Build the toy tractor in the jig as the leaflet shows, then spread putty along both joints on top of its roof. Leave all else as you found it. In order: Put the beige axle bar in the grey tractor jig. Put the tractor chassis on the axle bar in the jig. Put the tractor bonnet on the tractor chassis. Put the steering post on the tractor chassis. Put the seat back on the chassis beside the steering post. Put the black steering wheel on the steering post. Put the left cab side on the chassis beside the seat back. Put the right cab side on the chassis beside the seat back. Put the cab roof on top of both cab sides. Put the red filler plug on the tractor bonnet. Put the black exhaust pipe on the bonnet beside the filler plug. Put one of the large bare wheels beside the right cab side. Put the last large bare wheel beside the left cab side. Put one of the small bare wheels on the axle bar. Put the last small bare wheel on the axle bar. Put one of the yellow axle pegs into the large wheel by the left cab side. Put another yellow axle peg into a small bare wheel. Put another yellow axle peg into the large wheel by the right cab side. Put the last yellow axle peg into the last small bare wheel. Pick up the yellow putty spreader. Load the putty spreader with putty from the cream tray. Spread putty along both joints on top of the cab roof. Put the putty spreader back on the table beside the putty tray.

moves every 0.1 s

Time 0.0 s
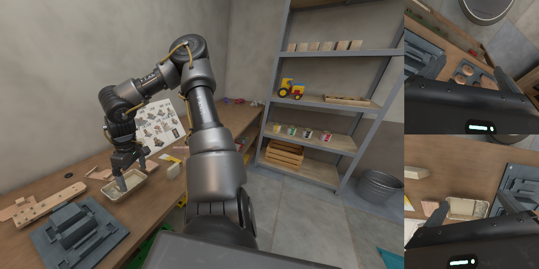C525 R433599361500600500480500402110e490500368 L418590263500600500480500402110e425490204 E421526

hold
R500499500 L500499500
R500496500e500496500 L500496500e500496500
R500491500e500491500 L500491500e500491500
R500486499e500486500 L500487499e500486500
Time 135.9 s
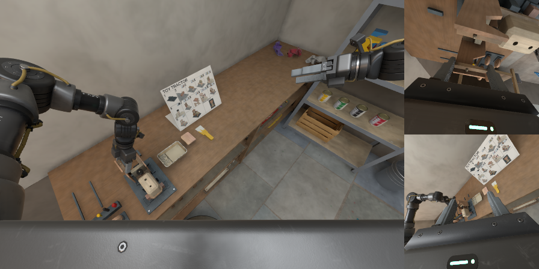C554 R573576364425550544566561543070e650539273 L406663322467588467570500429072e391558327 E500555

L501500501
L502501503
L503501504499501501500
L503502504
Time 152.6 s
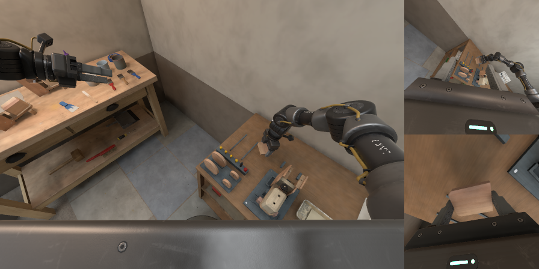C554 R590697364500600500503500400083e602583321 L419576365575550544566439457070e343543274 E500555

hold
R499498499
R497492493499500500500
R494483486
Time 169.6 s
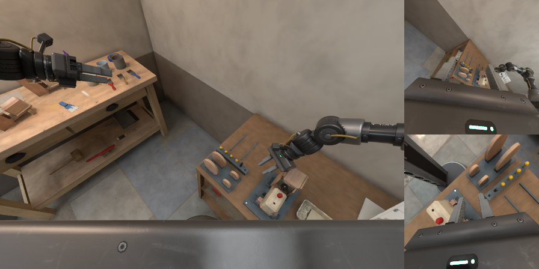C554 R562664321446583487475500597031e638566295 L419576365575550544566439457070e343543274 E500555

R465516549497501516500
R471528543497501514500
R476540536498501511500
R485545523499501507500
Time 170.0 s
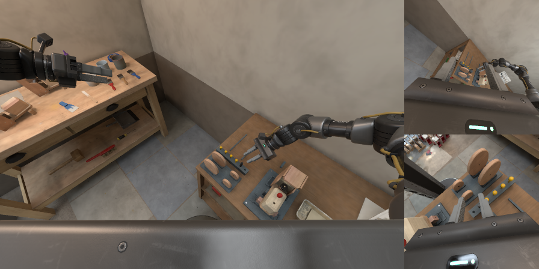C554 R551676338432572483476500597031e624579307 L419576365575550544566439457070e343543274 E500555

R493546510
R499537501
R501525498
R501513499
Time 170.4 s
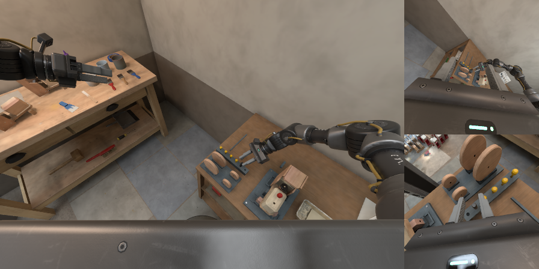C554 R550689340431571484476500597031e615590310 L419576365575550544566439457070e343543275 E500555

R501506500500500500500
hold
hold
hold
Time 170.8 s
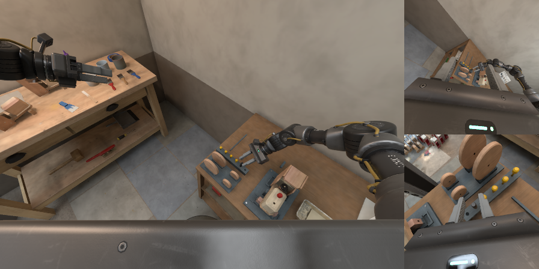C554 R550690339431570483476500597031e614591310 L419576365575550544566439457070e343543274 E500555

R501508499500500499500
R502516500
R501521500
R500519501
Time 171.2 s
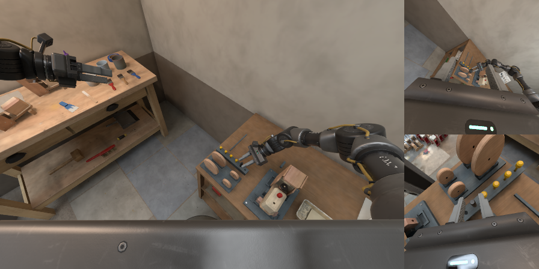C554 R551696340431571483476500597031e611594310 L419576365575550544566439457070e343543274 E500555

R500515500
R501510500
hold
R500502499500501500469
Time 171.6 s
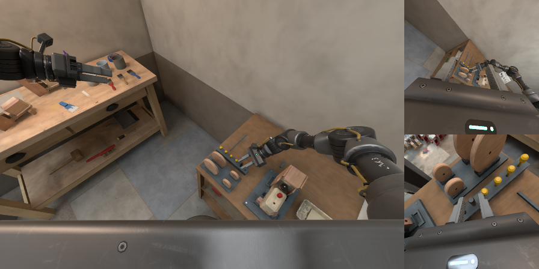C554 R551699340432571483476500597031e608597310 L419576365575550544566439457070e343543274 E500555

hold
R500500500
hold
hold
hold
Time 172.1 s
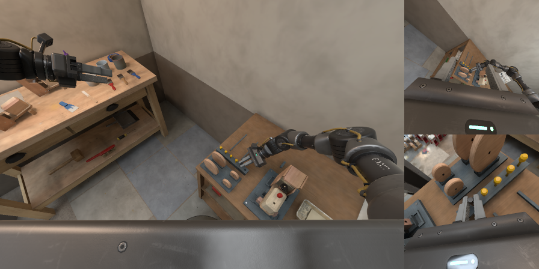C554 R551699340431571484477500597011e609597310 L419576365575550544566439457070e343543274 E500555

R500498500
R500493500
R500485500
R500472500
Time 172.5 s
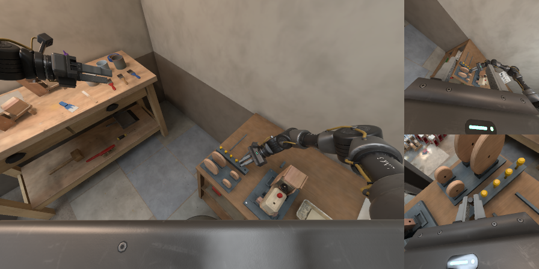C554 R551695339431571484477500597011e610595310 L419576365575550544566439457070e343543274 E500555

R501460499
R502452495500501500500
R505449488500502500500
R510451475499506500500
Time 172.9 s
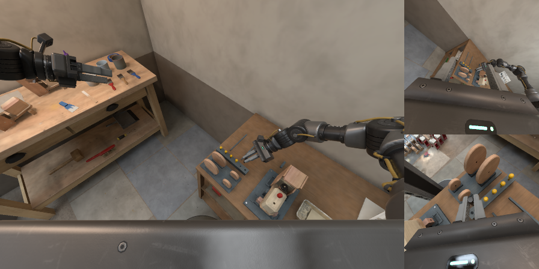C554 R552676337432572486480500598011e622583307 L419576365575550544566439457070e343543274 E500555

R515455464499509500500
R518463456500511500500
R520471452500512500500
R522483448500513500500
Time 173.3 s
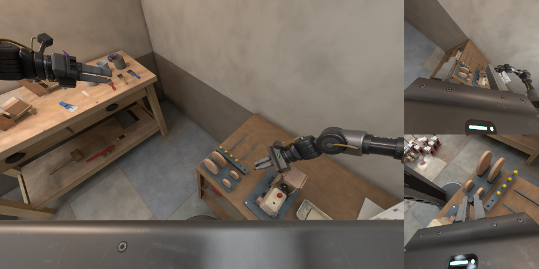C554 R558663322431572496493500600011e641573289 L419576365575550544566439457070e343543275 E500555

R523492445499514501500
R524498442499515501500
R523499444500514501500
R521500448501513501500
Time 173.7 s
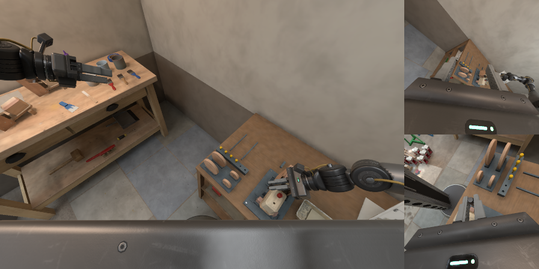C554 R569661297431572511516500599011e652568264 L419576365575550544566439457070e343543275 E500555

R519500455500512501500
R513504469500508501500
R507509484500504501500
R503513494
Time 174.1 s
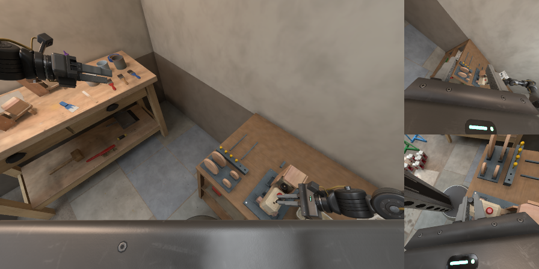C554 R573663286432571518525500597011e655565252 L419576365575550544566439457070e343543275 E500555

R501513499
R500508500
R500503500
hold
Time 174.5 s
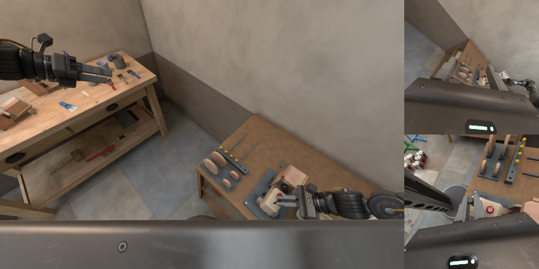C554 R573666285432571518525500597011e654567253 L419576365575550544566439457070e343543274 E500555

hold
hold
R500501501
R500503501500500499500
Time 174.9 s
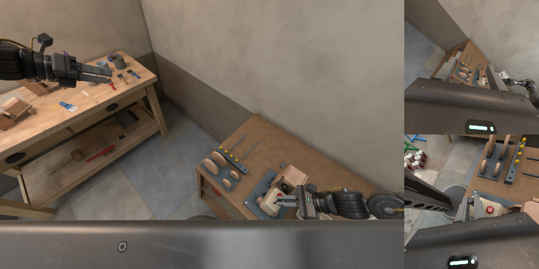C554 R573666286432571518525500597011e654567253 L419576365575550544566439457070e343543274 E500555

R500505501
R499506500500500499500e499502507
R499506500
R500505501
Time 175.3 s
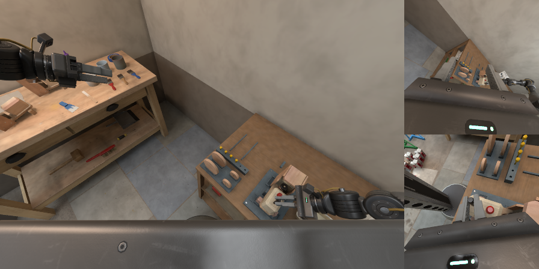C554 R573669286433572518525500597011e654568255 L419576365575550544566439457070e343543275 E500555

R500506500
R500507500
R500507500
R500506500
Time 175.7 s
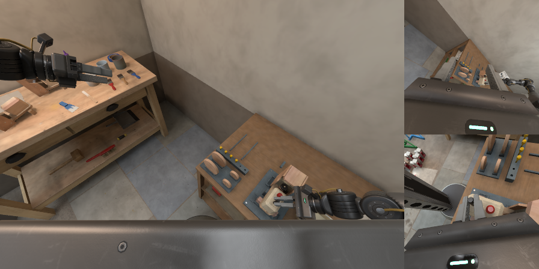C554 R573671286433572518525500597011e653570257 L419576365575550544566439457070e343543274 E500555

R500505500
R500506500
R500505500
R500500500
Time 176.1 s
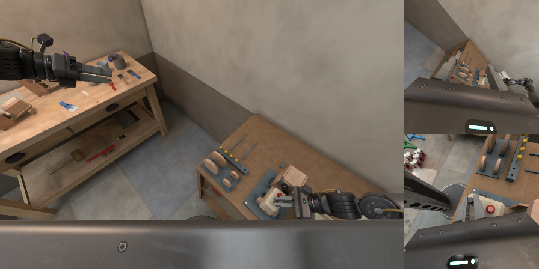C554 R573672286432571518525500597011e653571258 L419576365575550544566439457070e343543275 E500555

hold
hold
hold
hold
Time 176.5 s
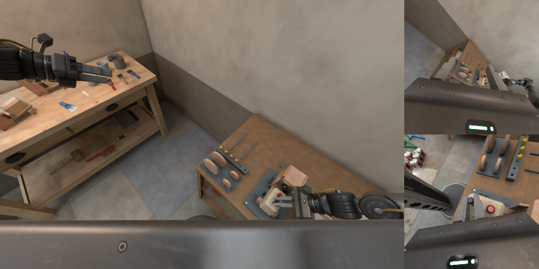C554 R573672286432572518525500597011e653571257 L419576365575550544566439457070e343543274 E500555

hold
R500500500500500500513 L506506498501500501540
R500499500 L513514496502501502500
R500493500 L524527493503501504500
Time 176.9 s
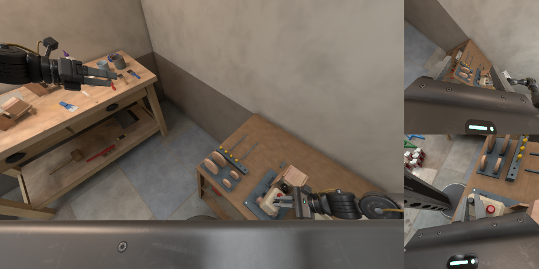C554 R573672286433572518525500597021e653570257 L423580364574551544567441455097e343544275 E500555

R500485500 L534537490504502506500
R500477500500501500500 L541544488505502507500
R500471502499502500500 L543548487505503508500
R500469510496505502500 L543548487505503508500e515511530
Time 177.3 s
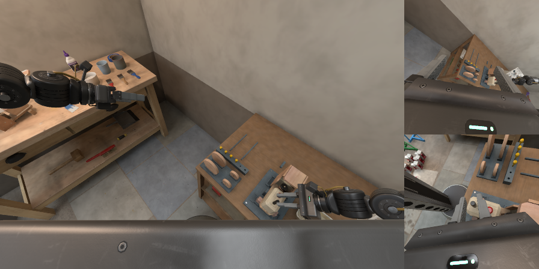C554 R573662287433572518527501596024e655565253 L439598359570555545571451449110e346548282 E500555

R500469520493510504500 L543547487505503508500e516514532
R500464531489515506500 L543548487505503507500e521518535
R500458539486519508500 L544549487505503508500e523523537
R499453544485521510500 L543547487505503508500e528524538
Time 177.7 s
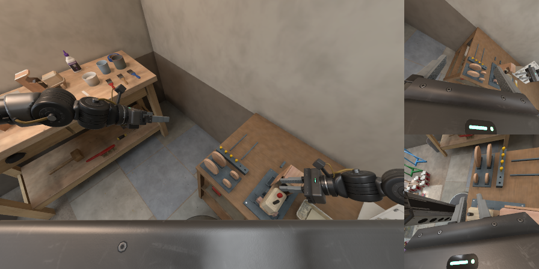C554 R573647299431569522547519586024e656560249 L456616354566560546574463443110e354554296 E500555

R499452545484522510540 L543547486505503508500e532529537
R499452544484521510540 L543547487505503508500e536534535
R500452544483521511540 L543548487505503508500e540537533
R500451545483522512540 L544548487505503508500
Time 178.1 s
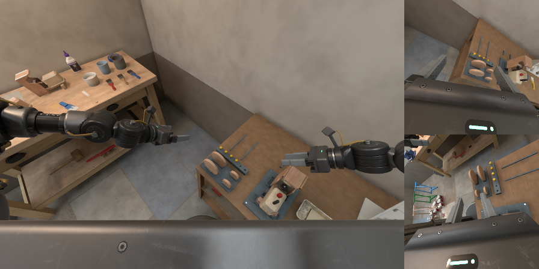C554 R573627317429564528565544562047e656556250 L474636349561563548574475438110e368567311 E500555

R500451546483522512530 L543547487505503508500
R499451546483521512500 L543547487504504508500
R499450545483520513500 L543548486504504508500
R499451544483519513500 L543547487504504507500e550540511
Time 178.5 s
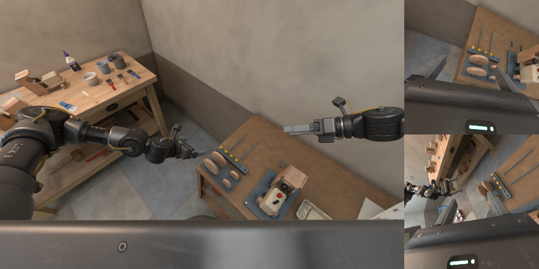C554 R573610333427560534569564534070e655555256 L489653344557567548573486433110e387584319 E500555

R500452544483519513500 L542547487504504507500e552537508
R499452545483519514500 L541545488504503508500
R500452544483518514500 L537542488504503507500
R500454541483517514500e493490527 L527532491503502505500
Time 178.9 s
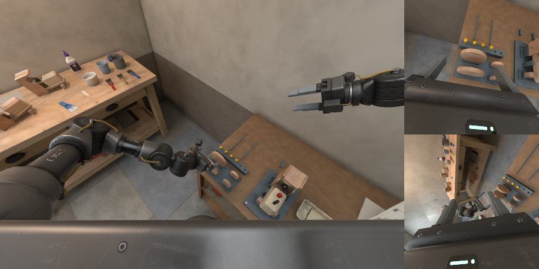C554 R573588353425554539557582495070e652553266 L507673338552570549570498429110e407598321 E500555

R499457539484516513500e492489527 L517523494501502503500
R498467530488512510500e493490521 L507516498
R498479519493508506500 L501513499
R500490509497504503500 L499508500
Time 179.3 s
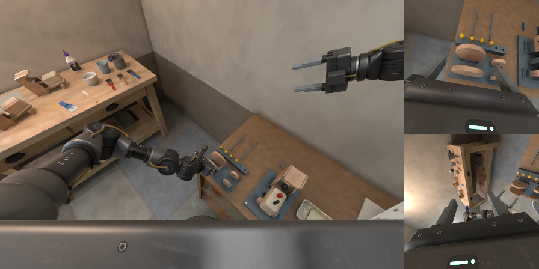C554 R573576364425551543544586475070e650549275 L510679337551571549570499428110e414603319 E500555

L500502500501500500500
hold
hold
hold
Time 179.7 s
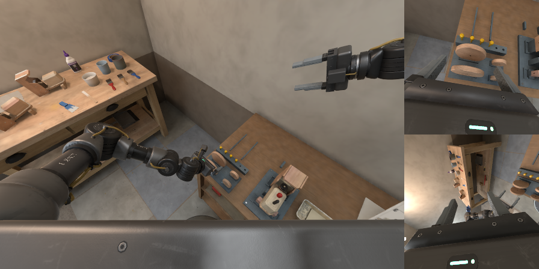C554 R573576364425550543543586475070e649549276 L510679337551570550570500428110e414604319 E500555

hold
hold
R499500500 L499499501
R499500499
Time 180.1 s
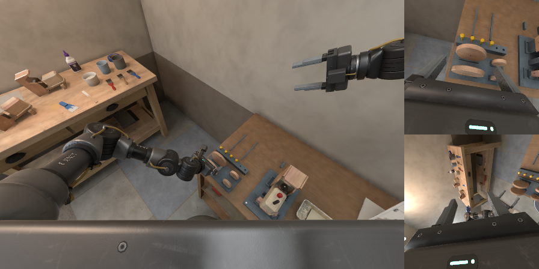C554 R573576364425550543543586475070e650549275 L510679338551570550570500428110e414604319 E500555

hold
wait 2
L500500499
L500502498499499501500
L500510498
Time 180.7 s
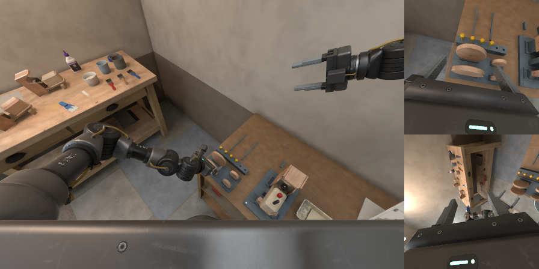C554 R573576364425550543543586475070e650549275 L510679337551571549570500428110e414604319 E500555

L500519500
L500528499
L500531500
L499532500
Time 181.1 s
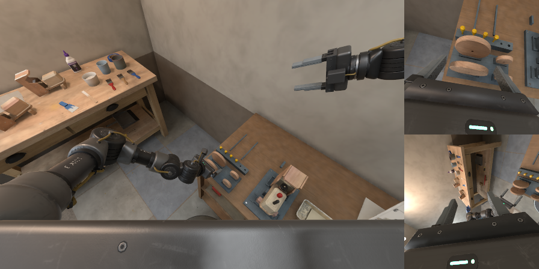C554 R573576364425550543543586475070e650549275 L510688337550571549570500429110e417609316 E500555

L500529500
L499523499
L500515499
L500508499
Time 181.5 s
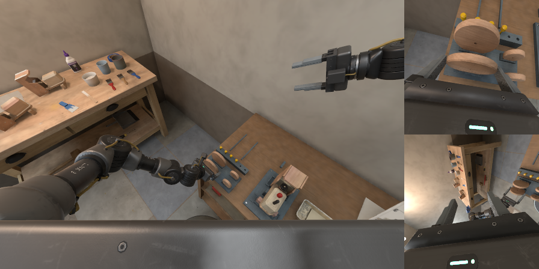C554 R573576364425550543543586475070e650549275 L510699337550571549570500429110e420614313 E500555

hold
hold
L499500500500500500484
hold
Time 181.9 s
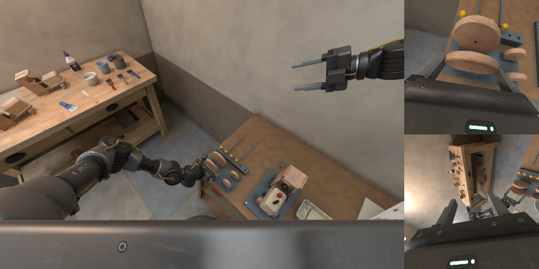C554 R573576364425550543543586475070e650549275 L510700337550571549570500429106e420614312 E500555

hold
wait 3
L500499500
L500493500
L500486500
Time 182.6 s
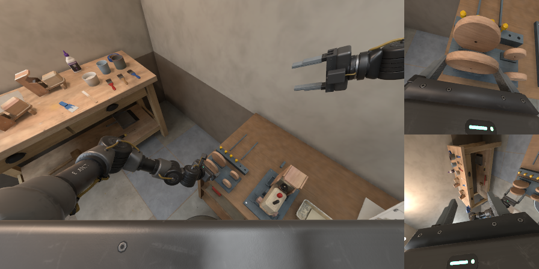C554 R573576364425550543543586475070e650549275 L510699337550571549570500429105e420614313 E500555

L500479500
L500475500
L500470500
L500464501e491480513
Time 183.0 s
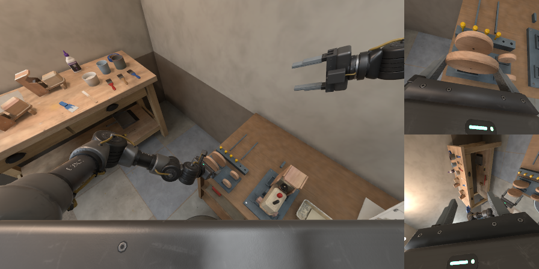C554 R573576364425550543543586475070e650549275 L510689337550571549570500429105e417609316 E500555

L501453500e489475515
L500445500e488472516
R500500500 L500440500e488471515
L500439500e493470515
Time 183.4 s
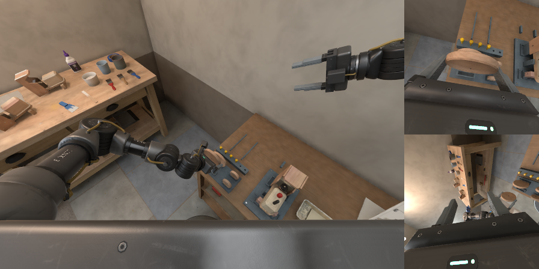C554 R573576364425550543543586475070e650549275 L510672337550571549570500429105e412599322 E500555

L500441501e499469515
L500446501e505469516
L501461501e509474514
L501474500
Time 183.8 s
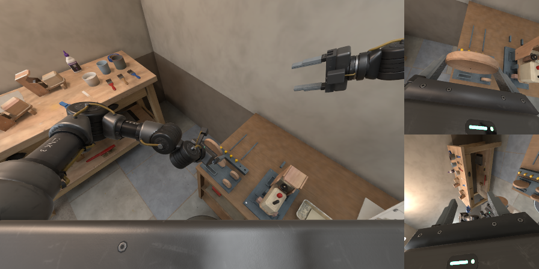C554 R573576364425550543543586475070e650549275 L510648337550571549570500429105e413587328 E500555

L501488500
hold
hold
hold
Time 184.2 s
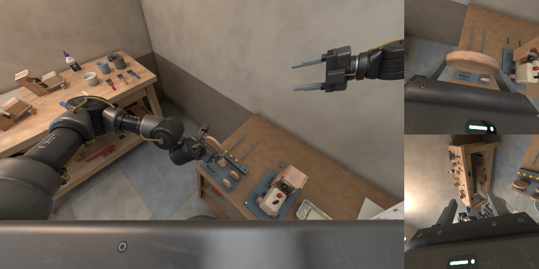C554 R573576364425550543543586475070e650549275 L510645337550571549570500429105e414584329 E500555

hold
L500500499
L501500499
hold
L500500499
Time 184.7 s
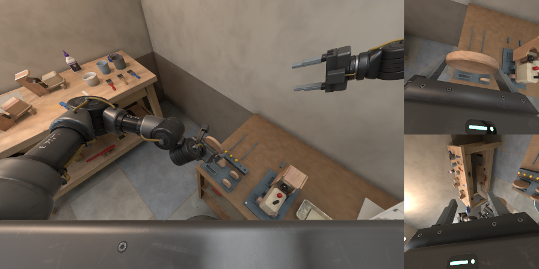C554 R573576364425550543543586475070e650549275 L510645337550571549570500429105e415584329 E500555

hold
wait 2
B500500497
B500500490
B500500478
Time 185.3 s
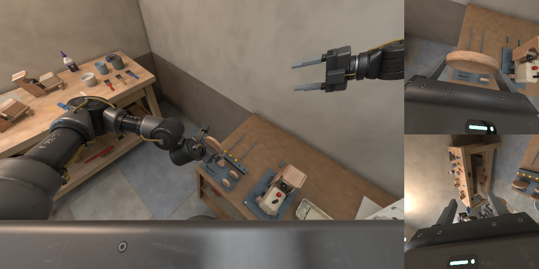C554 R573576364425550543544586475070e650549276 L510645337550571549570500429105e414585328 E500555

B500500466
L502499499 B500500455
R503500498 B500500445
L502500499 B500500436
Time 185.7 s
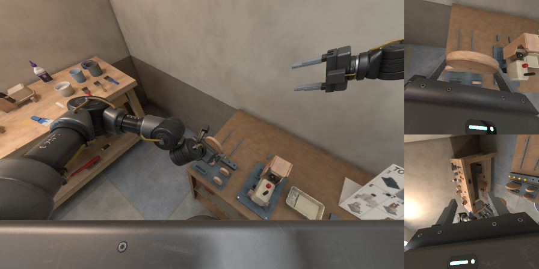C554 R573576364425550543544586475070e650549275 L511645337550571549570500429105e415584329 E500555

B500500429
R500499499 L500500499500501500500 B500500423
B500500421
R501499499500501500500 L500499500 B500500418
